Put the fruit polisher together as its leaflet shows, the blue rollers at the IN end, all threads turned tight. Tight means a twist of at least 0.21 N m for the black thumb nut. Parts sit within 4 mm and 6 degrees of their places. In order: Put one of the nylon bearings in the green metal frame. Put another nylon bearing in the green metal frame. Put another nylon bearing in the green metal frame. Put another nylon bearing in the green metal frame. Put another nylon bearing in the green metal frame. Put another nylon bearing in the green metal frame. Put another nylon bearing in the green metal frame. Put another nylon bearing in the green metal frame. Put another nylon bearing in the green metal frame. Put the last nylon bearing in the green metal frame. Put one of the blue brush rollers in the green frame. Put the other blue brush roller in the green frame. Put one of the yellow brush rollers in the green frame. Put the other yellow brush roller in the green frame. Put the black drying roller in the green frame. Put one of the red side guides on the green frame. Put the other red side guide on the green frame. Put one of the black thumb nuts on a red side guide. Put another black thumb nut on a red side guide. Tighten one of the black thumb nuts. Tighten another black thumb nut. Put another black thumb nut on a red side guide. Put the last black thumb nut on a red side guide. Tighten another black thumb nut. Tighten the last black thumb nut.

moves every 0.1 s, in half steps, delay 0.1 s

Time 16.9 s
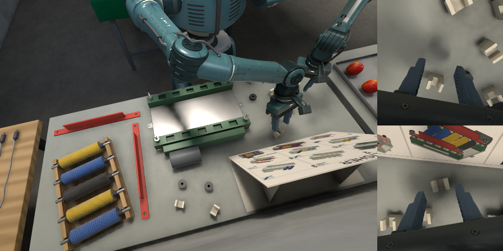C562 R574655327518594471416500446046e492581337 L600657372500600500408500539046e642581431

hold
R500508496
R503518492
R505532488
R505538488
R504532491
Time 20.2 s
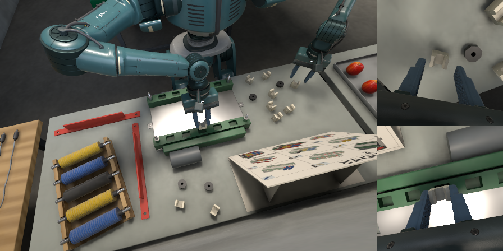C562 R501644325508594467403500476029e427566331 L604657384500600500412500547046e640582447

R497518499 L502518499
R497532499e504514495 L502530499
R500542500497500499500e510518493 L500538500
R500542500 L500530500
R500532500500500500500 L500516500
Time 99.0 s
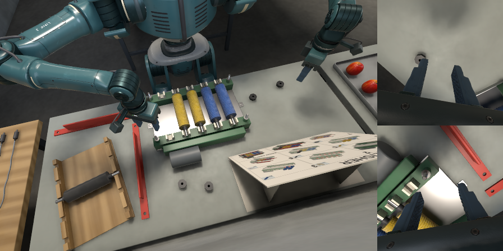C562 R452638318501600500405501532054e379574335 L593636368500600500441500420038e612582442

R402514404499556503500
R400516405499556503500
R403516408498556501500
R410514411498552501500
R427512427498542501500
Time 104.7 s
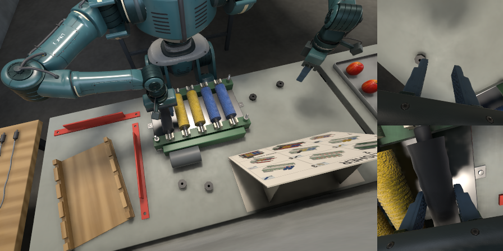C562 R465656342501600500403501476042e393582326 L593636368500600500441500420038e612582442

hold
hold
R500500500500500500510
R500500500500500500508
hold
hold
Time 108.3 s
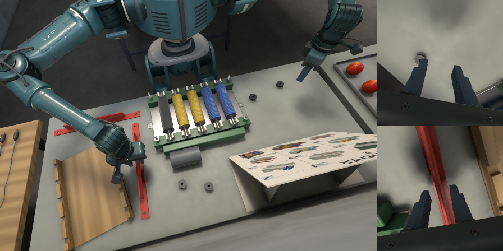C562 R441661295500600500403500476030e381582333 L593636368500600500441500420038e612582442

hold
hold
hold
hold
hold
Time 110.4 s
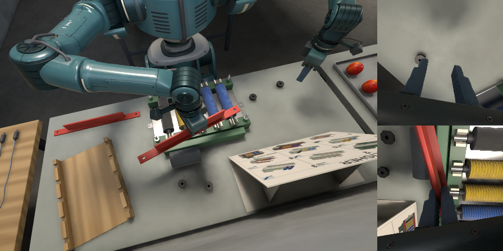C562 R495632313500600500456500590005e417566321 L593636368500600500441500420038e612582442

R546522499499534498500e549504500
R520510499499516498500
hold
R500500500500500500500
hold
R499500503
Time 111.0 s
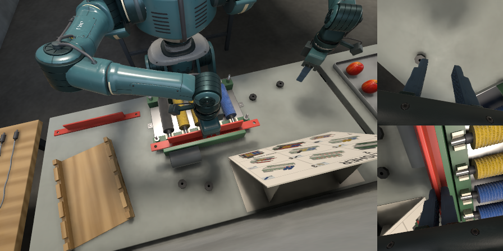C562 R504636313501600500476500597005e429567320 L593636368500600500441500420038e612582442

R496504518
R491508536
R488512551499500498500
R488514556
R491510539502500499500
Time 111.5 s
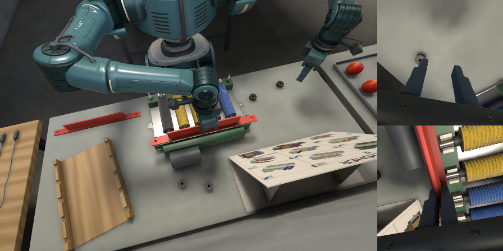C562 R502637320502600500476501597005e428567320 L593636368500600500441500420038e612582442

R497508515
R501510502
R500514500
R500510500
R500506500
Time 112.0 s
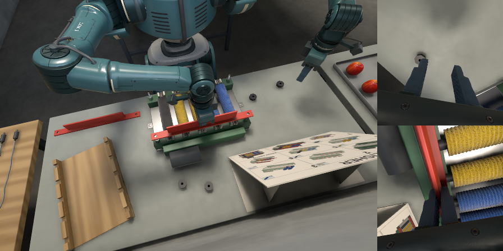C562 R501641325502600500476500597005e427568320 L594636368500600500441500420038e612582442

hold
hold
hold
R500506500
R500514500
R500520500
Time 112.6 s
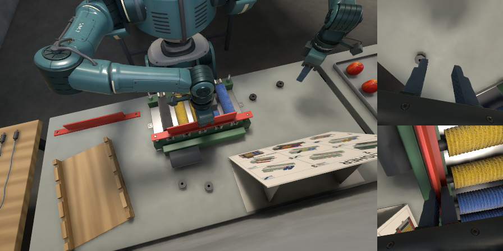C562 R501642325502600500476500597005e427569320 L593636368500600500441500420038e612582442

R500520500
R500512500
hold
hold
R500502500499500498517
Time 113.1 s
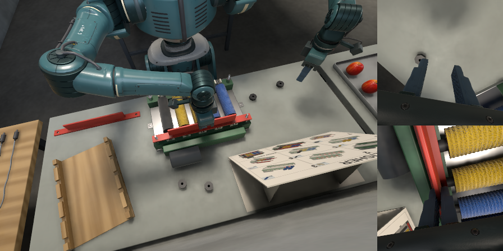C562 R501646325502600500476500597005e428571320 L593636368500600500441500420038e612582442

hold
hold
hold
R500496500
R500480500
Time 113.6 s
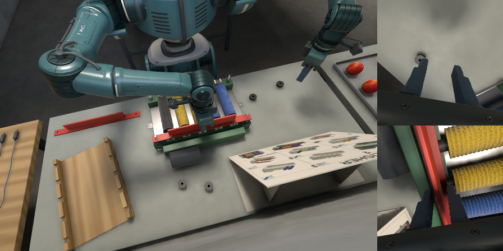C562 R501646325502600500476501597022e427571320 L593636368500600500441500420038e612582442

R496458500500500500508
R480440501
R456436502
R421460504
R392492508501500502500e395484518
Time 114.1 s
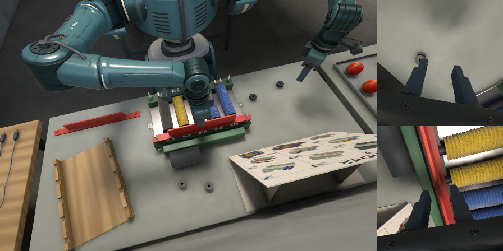C562 R497635325502600500476501597030e421565321 L594636368500600500441500420038e612582442

R370510510
R363514509
R361518510
R360518511
R359518509
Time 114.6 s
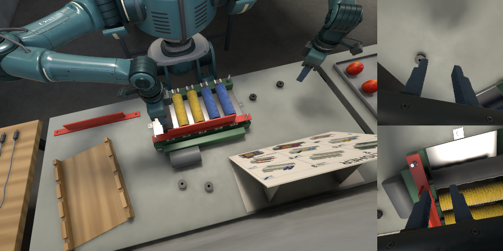C562 R463636327502600500476501597030e388566330 L593636368500600500441500420038e612582442

R359516509e379530609
R359518509502500504500
R360518511
R360518511
R357516510
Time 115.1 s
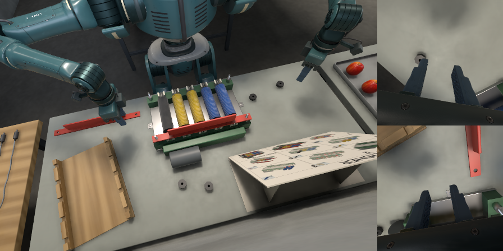C562 R426640330502600500476500597030e357576360 L593636368500600500441500420038e612582442

R356518509
R357518510e483544628
R359518509502500504500e495542608
R358516508e503532589
R359518509e506520573
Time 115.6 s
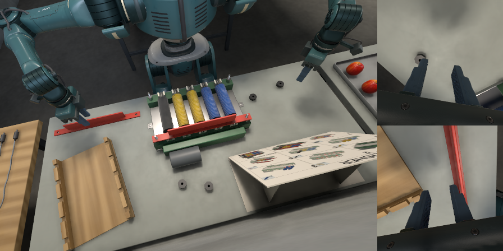C562 R389644332501600500476501597030e348589396 L593636368500600500441500420038e612582442

R366518510e507512553
R391514506e505506531
R421510504e503502519
R454506501
hold
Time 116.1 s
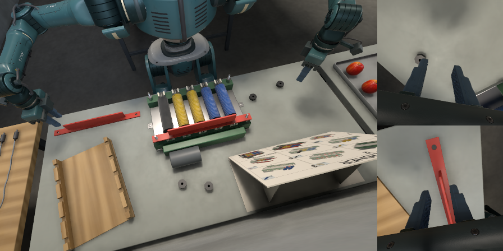C562 R359648334501600500476500597030e349592409 L593636368500600500441500420038e612582442

R495500498
hold
hold
hold
R516500505
R536500509
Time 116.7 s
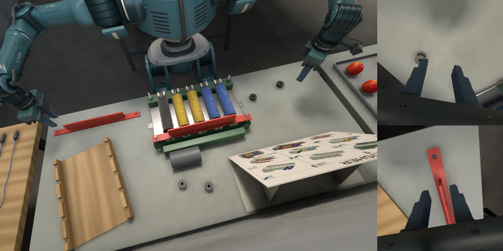C562 R356648334500600500476500597030e349592409 L593636368500600500441500420038e612582442

R565500514e501500502
R591502519e501506502
R603512521e500504491
R603526521500500500500e495494482
R581544517e494490476
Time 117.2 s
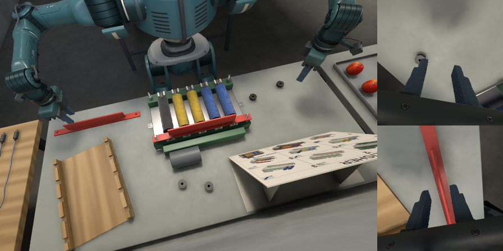C562 R375650338500600500477500597030e349592409 L593636368500600500441500420038e612582442

R554556513e495490473
R526552507e496490479
R508542503e496486484
R500524500e498486487
Re499490494
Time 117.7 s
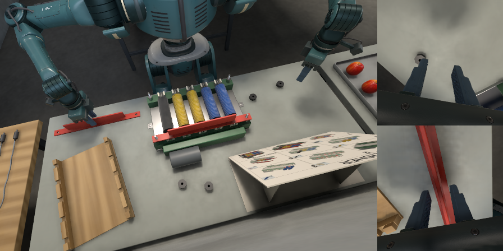C562 R387662341500600500476500597030e348589402 L593636368500600500441500420038e612582442

R499500498
hold
hold
R500500500500500500470
hold
hold
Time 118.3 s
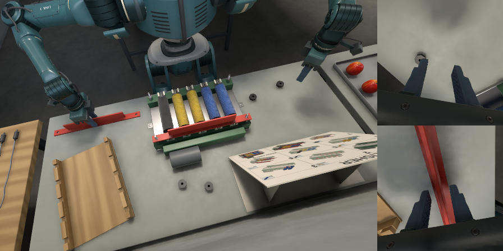C562 R387663341500600500477500597030e348588402 L593636368500600500441500420038e612582442

hold
hold
hold
hold
hold
R507478501
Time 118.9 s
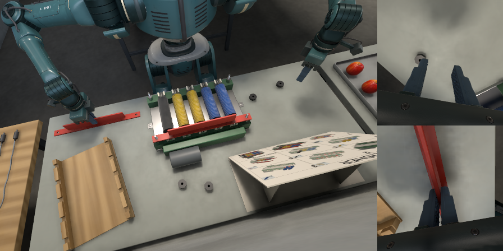C562 R387663341500600500477500597005e348588402 L593636368500600500441500420038e612582442

R520454499
R546422494
R577402492
R605400486
R624414484
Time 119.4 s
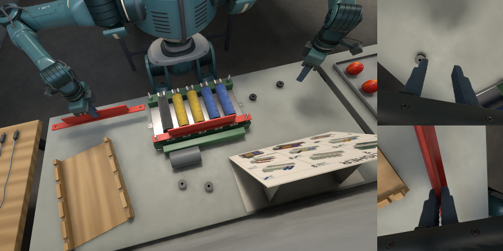C562 R400645340500600500477500597005e348587397 L593636368500600500441500420038e612582442

R632446482
R633476483499500498500
R632494491e574444347
R630500499
R626500514
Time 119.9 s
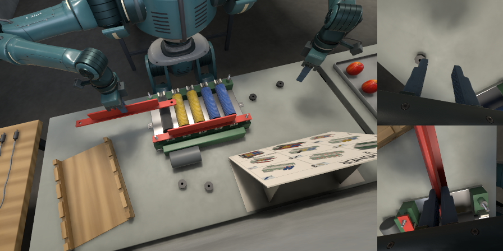C562 R434635337499600500476500597005e359575357 L593636368500600500441500420038e612582442

R626500532499500498500
R624500544e633472400
R622502554e646476416
R620502562e655480434
R617500566501500497500e656484454
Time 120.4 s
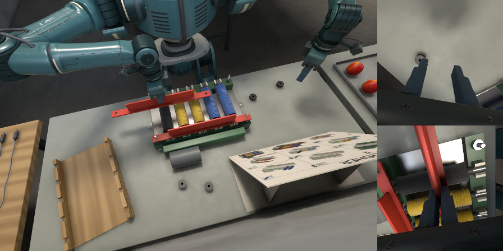C562 R467635348499600500476500597005e393565328 L593636368500600500441500420038e612582442

R612500560
R600502550
R572502535501500497500
R544500520
R522500507
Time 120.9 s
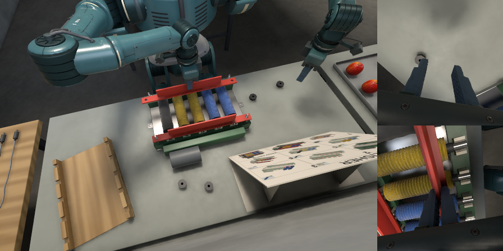C562 R491636362500600500476500597005e428563321 L594636368500600500441500420038e612582442

hold
hold
hold
R496504518
R491508539
R487512554
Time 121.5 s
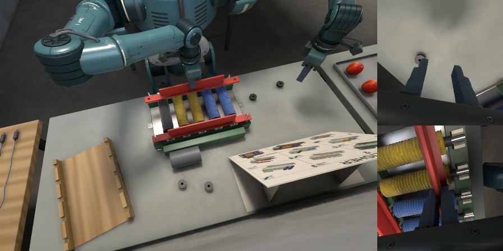C562 R492636363500600500477500597005e432564321 L593636368500600500441500420038e612582442

R486514556
R491512539
R496508513
R498510501500500500500
R500512500
